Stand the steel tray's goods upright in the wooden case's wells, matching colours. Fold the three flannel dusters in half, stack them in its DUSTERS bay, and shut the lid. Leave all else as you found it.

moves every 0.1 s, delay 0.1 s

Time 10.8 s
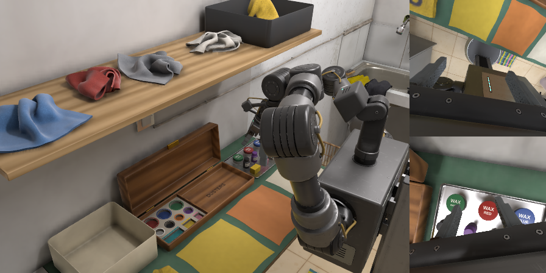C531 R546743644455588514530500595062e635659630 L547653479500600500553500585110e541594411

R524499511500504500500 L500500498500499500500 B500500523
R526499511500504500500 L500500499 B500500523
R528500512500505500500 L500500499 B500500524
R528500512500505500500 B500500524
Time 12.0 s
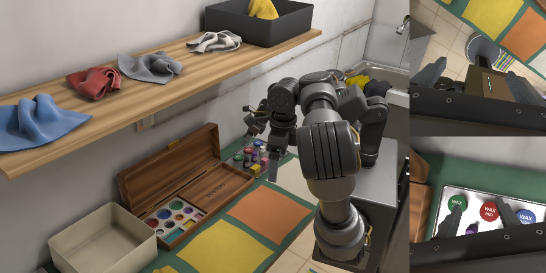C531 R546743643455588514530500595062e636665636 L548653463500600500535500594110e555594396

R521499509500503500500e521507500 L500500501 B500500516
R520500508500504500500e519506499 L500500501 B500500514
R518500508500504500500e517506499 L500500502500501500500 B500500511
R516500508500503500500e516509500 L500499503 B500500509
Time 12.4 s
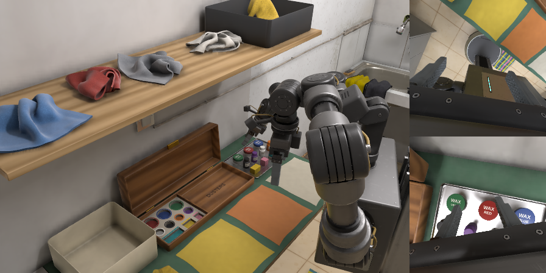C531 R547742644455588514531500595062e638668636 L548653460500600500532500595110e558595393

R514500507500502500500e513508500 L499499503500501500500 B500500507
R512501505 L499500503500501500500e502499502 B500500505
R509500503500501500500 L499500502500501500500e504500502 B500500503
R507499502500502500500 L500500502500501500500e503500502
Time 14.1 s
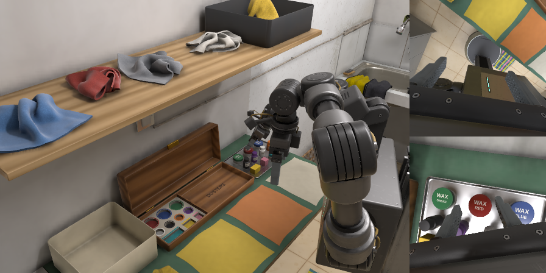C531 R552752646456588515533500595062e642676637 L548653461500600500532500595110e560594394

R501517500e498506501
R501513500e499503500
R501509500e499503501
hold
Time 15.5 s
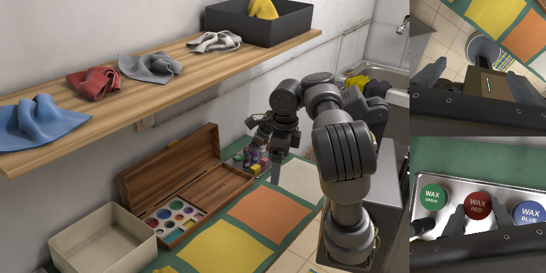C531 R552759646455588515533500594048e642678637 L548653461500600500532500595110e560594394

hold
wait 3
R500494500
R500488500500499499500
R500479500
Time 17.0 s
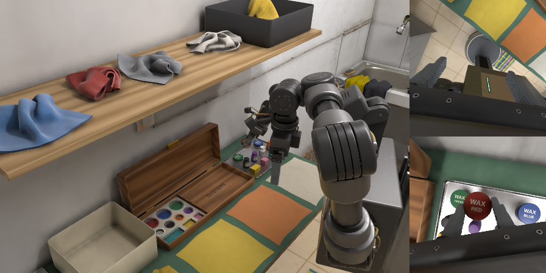C531 R546743638456588514531500595048e637673637 L548653461500600500532500595110e560594394

R471501460500497500500e460485498
R470500459500497500500e458486496
R471500459500496500500e455488493
R471499459500497500500
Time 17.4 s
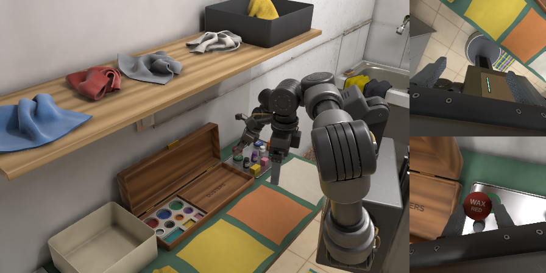C531 R533743620455588512526500597048e616666635 L548653461500600500532500595110e560594394

R471499459499497500500
R470500459500497500500
R469500460500496500500e454491483
R469500460500496500500e455491480
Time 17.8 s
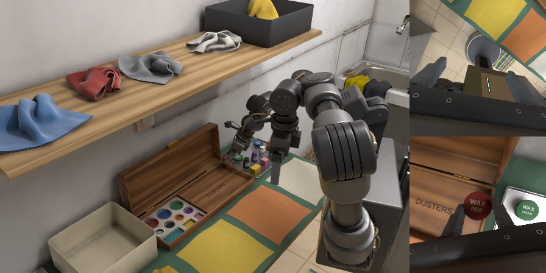C531 R520743602455589510521499598048e596662629 L548653461500600500532500595110e560593394

R469499461500497501500e457493478
R469499461500497501500e458495476
R469500461500497500500e459497474
R468500461499497500500e461498472
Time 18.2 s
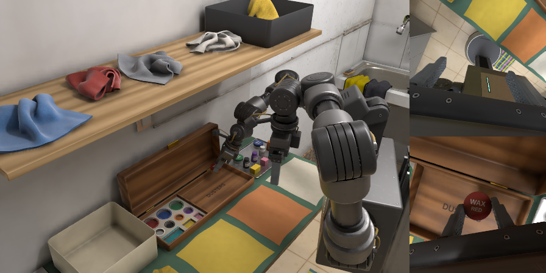C531 R507743585454588508517499599048e577660618 L548653461500600500532500595110e560593394

R467500462500497500500
R467499462500497500500
R467499462500497501500
R467500463500496501500e469501466
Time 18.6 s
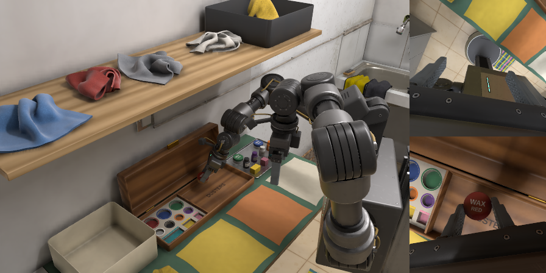C531 R493743569454589506512500599048e562660605 L548653461500600500532500595110e560594394

R466500464500496500500e471499464
R465499464500497500500
R465499463500497501500
R466500464500497501500
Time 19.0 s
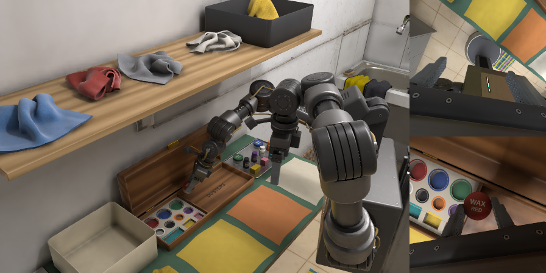C531 R478743553454589504507500600048e550661588 L548653461500600500532500595110e560594394

R465499464500497501500
R465500464500497500500e480505455
R466500465500497500500e482504452
R467499467500497501500
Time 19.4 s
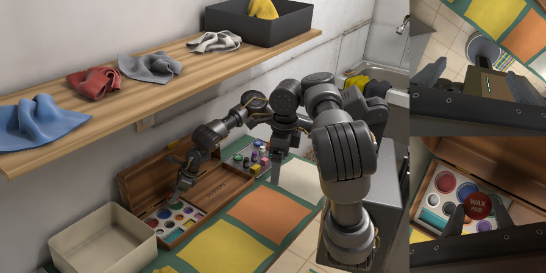C531 R463743537454589501503500600048e541664569 L548653461500600500532500595110e560594394

R470499470500497501500
R475501475
R479504479500498501500
R485508485
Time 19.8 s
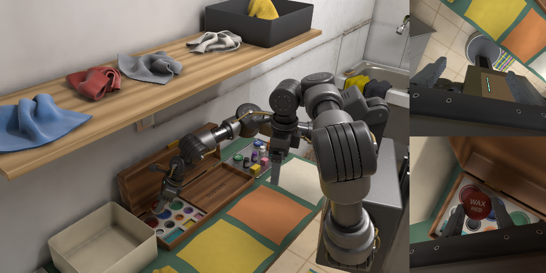C531 R451744525454589499499500600048e537669550 L548653461500600500532500595110e560594394

R491511491
R496512496
R499511500
R500507501
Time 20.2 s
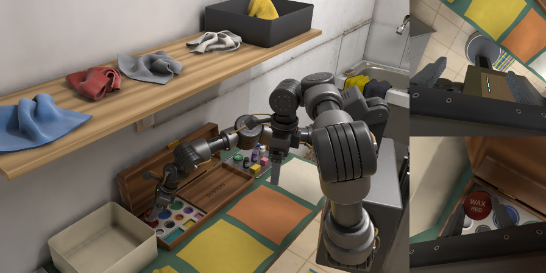C531 R448749521453588499498500600048e536674545 L548653461500600500532500595110e560594394

hold
hold
hold
R499501501
R498503502
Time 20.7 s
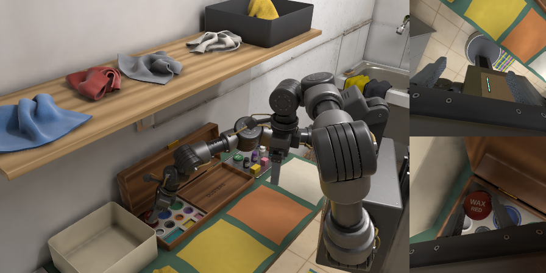C531 R448750521453588499498500600048e536675545 L548653461500600500532500595110e560594394

R498504502
R499505501
R500505500
R501505500
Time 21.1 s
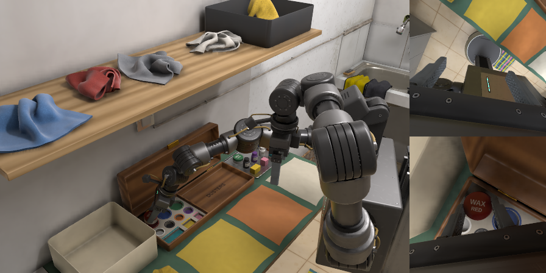C531 R447752522453588499498500600048e536677544 L548653461500600500532500595110e560594394

R500505500
R500506500
R500506500
R500505500
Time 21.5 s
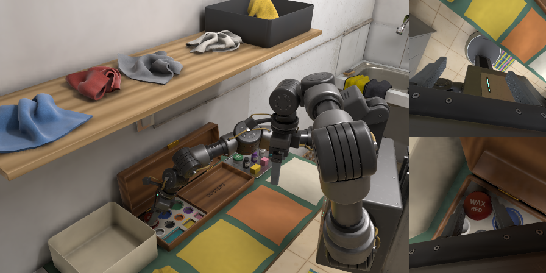C531 R447754522453588499498500600048e536678544 L548653461500600500532500595110e560594394

R500505500
R501506500
R500506500
R500505500
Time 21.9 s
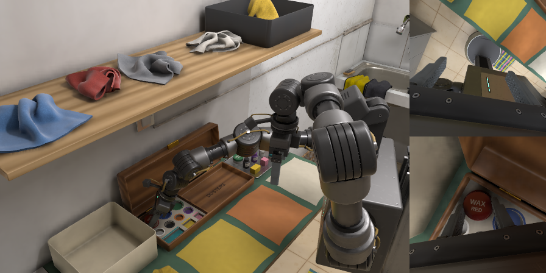C531 R447757522453588499498500600048e536680544 L548653461500600500532500595110e560594394

R500504500
hold
hold
hold
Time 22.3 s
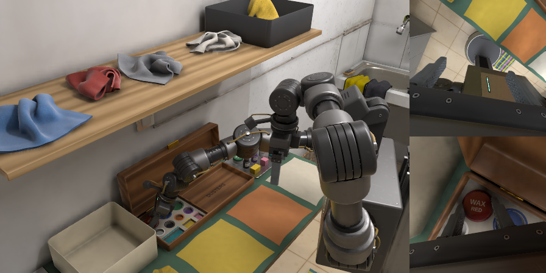C531 R447758522453588499498500600048e536681543 L548653461500600500532500595110e560594394

R501500500500500500510
R501500500500500500506
R500500500
hold
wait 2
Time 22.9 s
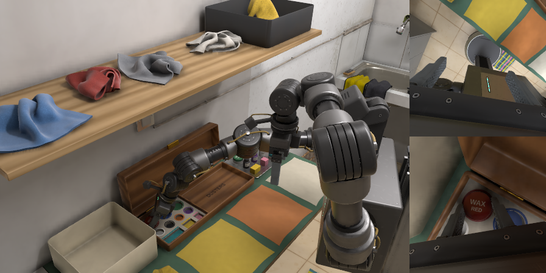C531 R447758522453588499498500600048e536681544 L548653461500600500532500595110e560594394

hold
hold
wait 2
R500494500
R500488500
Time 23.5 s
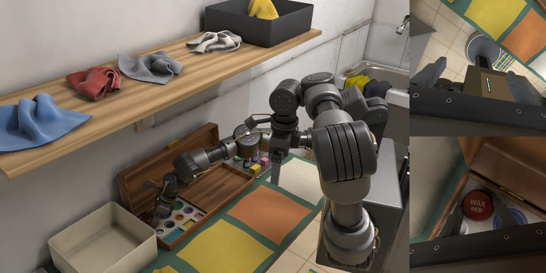C531 R447758522453588499498500600054e536680544 L548653461500600500532500595110e560594394

R500480500
R501474500
R503474502e501478504
R504477505
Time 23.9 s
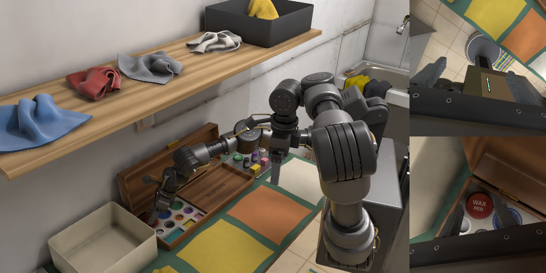C531 R447749522453588499498500600054e536673545 L548653461500600500532500595110e560594394

R508484509
R514490513500501499500
R520495520
R525498526500501499500
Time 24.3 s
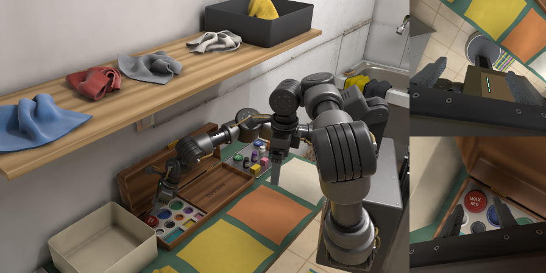C531 R451743525453588500499500600054e537668552 L548653461500600500532500595110e560594394

R530499531500501499500
R534500534e516488548
R536501535500501498500
R536500535
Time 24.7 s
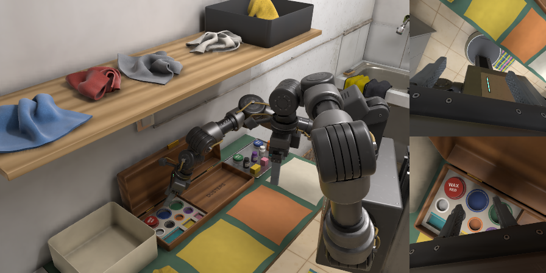C531 R465743540454589501500500600054e544662577 L548653461500600500532500595110e560594394

R536500535
R535500535500501498500
R535501536e526494538
R535501536500501498500e528495537
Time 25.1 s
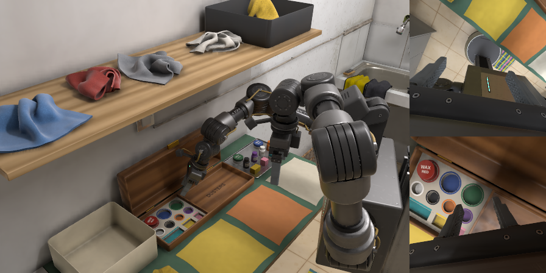C531 R478742553456590501502500600054e552661591 L548653461500600500532500595110e560594394

R535500536e530496536
R535500536499501498500e532497534
R534500536
R534500536500501498500
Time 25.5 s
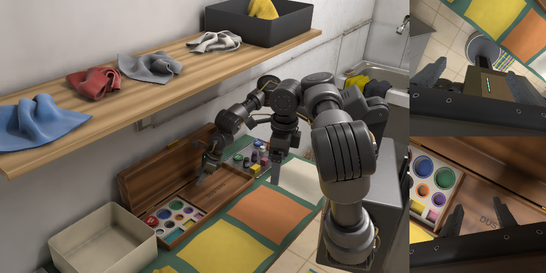C531 R495742570457590501503500600054e568659611 L548653461500600500532500595110e560594394

R534500537
R533500537500501498506
R532500537e539500524
R532500538500501499500
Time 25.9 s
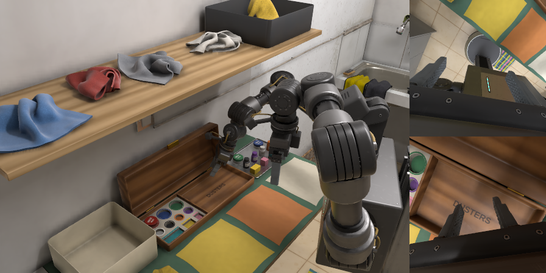C531 R509742586459591502504500600059e585660623 L548653461500600500532500595110e560594394

R532500538500502499500
R532500538
R532500538500501498500
R532500538
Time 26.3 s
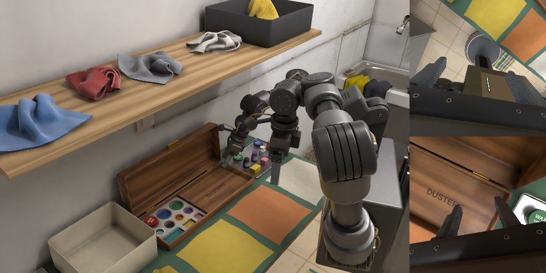C531 R523743603460592502506500600060e603663632 L548653461500600500532500595110e560594394

R531500539500501498500e542505511
R530500539e540504508
R530499539501501499500
R530500539501502499500
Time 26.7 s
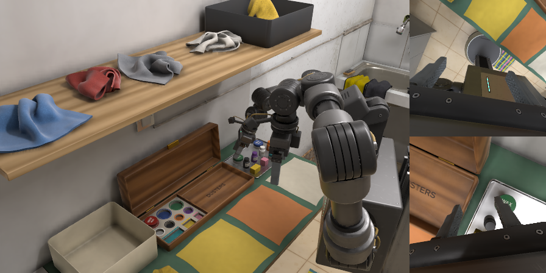C531 R536742620462593503507500600060e621666636 L548653461500600500532500595110e560594394

R530500540
R529500540500501498500
R530500540
R529500539500501499500
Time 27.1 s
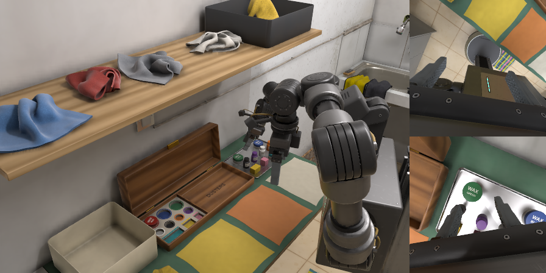C531 R547742635464593503509500600060e632670637 L548653461500600500532500595110e560594394

R529500538500501499500
R527499536500501498500
R524500532
R519501527501502499500
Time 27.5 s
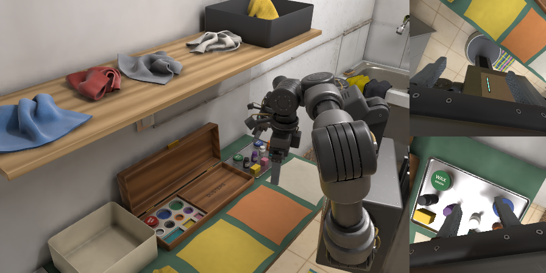C531 R560742653465594503510500600060e644675636 L548653461500600500532500595110e560594394

R515504520
R510507514
R505509507
R502509502
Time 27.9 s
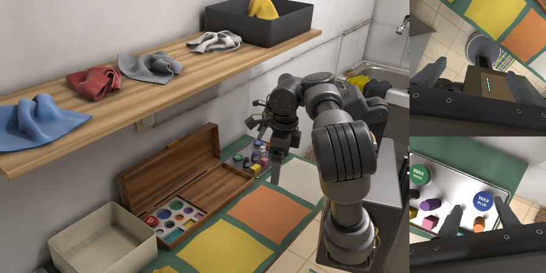C531 R566744661466594504511500599060e646676636 L548653461500600500532500595110e560594394

R501506500
hold
hold
R500499500
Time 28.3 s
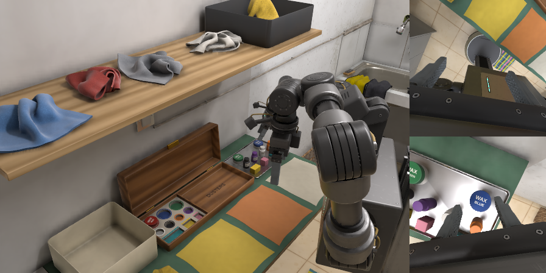C531 R567747661466594505511499599060e646677636 L548653461500600500532500595110e560594394

hold
hold
R499500500
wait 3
R500503500
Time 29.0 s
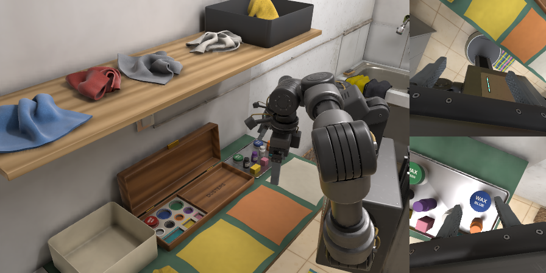C531 R566747661466594505511499599060e646677636 L548653461500600500532500595110e560594394

R499508500
R499514500
R499518501
R500519501
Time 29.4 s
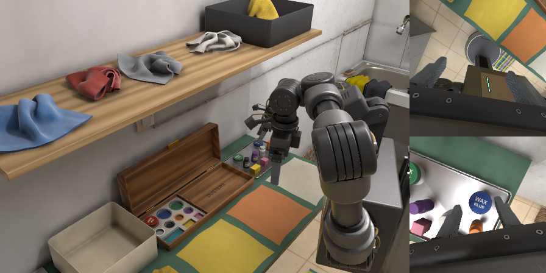C531 R566752662466594505511499599060e645678636 L548653461500600500532500595110e560594394

R500517500
R500513500499499500500
R500509500e498498499
R500504500e499497500
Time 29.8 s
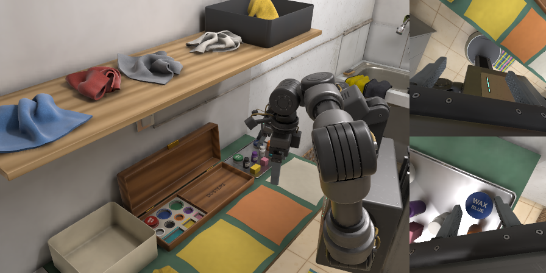C531 R566758662466594503510500599060e644678636 L548653461500600500532500595110e560594394

hold
R500500500
R500500500500500500482
hold
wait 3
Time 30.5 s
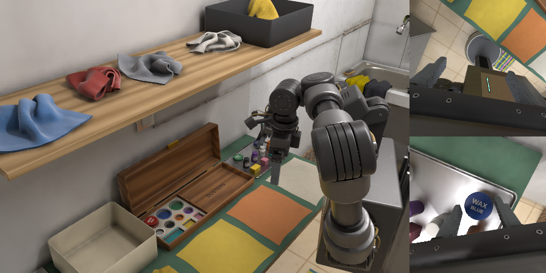C531 R566758662466594503510500599060e644678636 L548653461500600500532500595110e560594394

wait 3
R500500500500500500494
hold
hold
R500494500
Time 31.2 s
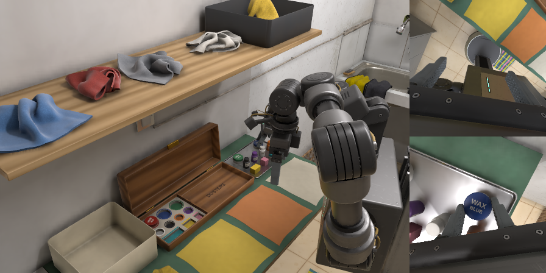C531 R566758662466594503510500599048e644678636 L548653461500600500532500595110e560594394

R500488500
R500480500
R500474499
R498473497
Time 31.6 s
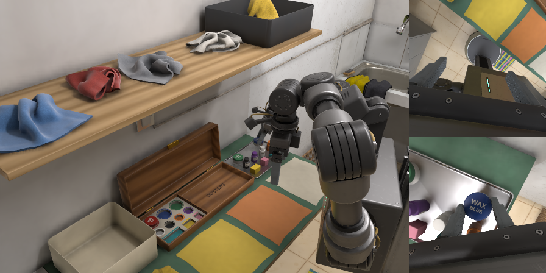C531 R566751662466594503510500599048e645677636 L548653461500600500532500595110e560594394

R496477494
R492483489500500500500
R488489484
R483494477
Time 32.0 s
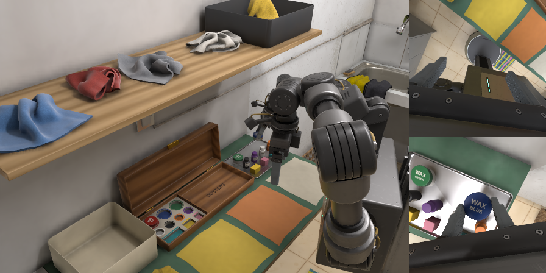C531 R563743658466594504511500599048e644675636 L548653461500600500532500595110e560594394

R479498471
R475499465e482490501
R472500461
R471499460
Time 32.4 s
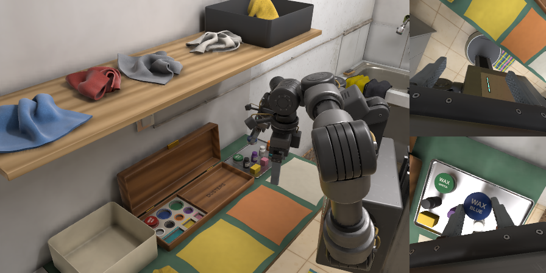C531 R552742643466594504511500599048e636671637 L548653461500600500532500595110e560594394

R471500460
R472499461
R472500460e464487496
R471500460
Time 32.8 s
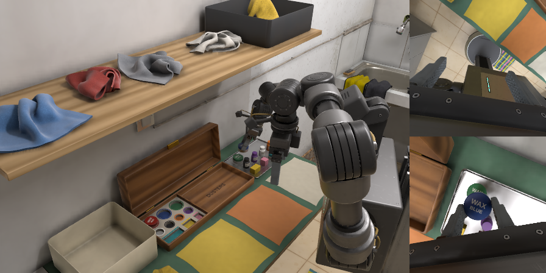C531 R540743626466594504511500599048e622666636 L548653461500600500532500595110e560594394

R470499461
R470499461
R470499461
R470500462e456490485
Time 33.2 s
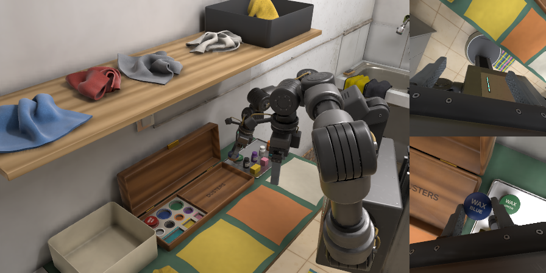C531 R528742609466594504511500599048e604663632 L548653461500600500532500595110e560594394

R469500462e455490482
R469500462e457491480
R469499462e458495478
R468499463e459495476
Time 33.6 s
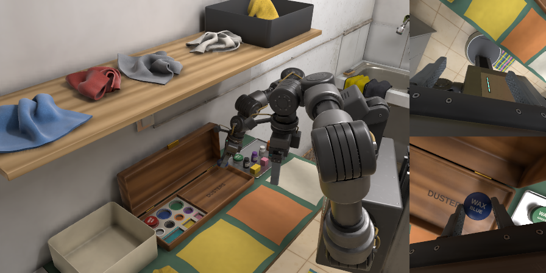C531 R514742593466594504511500599048e585659623 L548653461500600500532500595110e560594394

R468500464
R467500464
R467499464
R467499464
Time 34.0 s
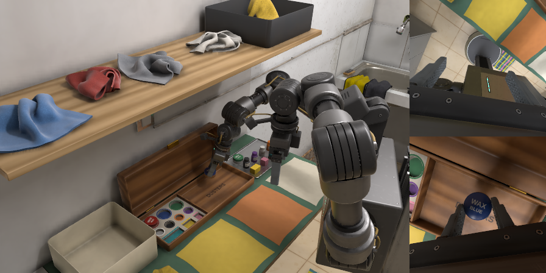C531 R500743577466594503511500599048e569658611 L548653461500600500532500595110e560594394

R466499465
R466500466e468498463
R466500465e469500461
R465499465e471503460
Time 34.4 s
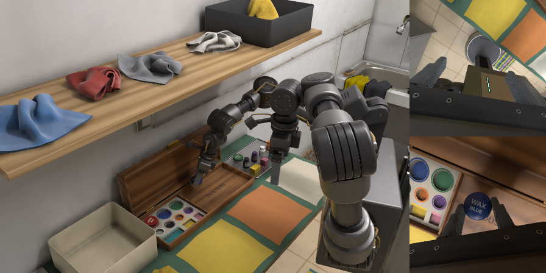C531 R486743562466594503511500599048e555658595 L548653461500600500532500595110e560594394

R466500465e473504458
R466499466
R466499467
R468500469
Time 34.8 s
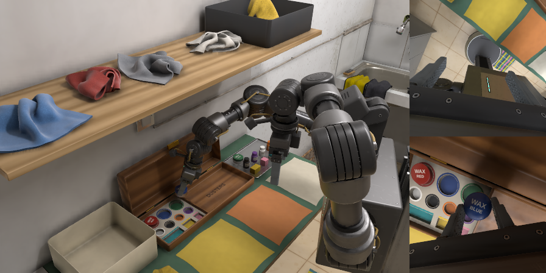C531 R471743547467594503511500599048e544661576 L548653461500600500532500595110e560594394

R471500471
R476502476
R481504481
R487508487
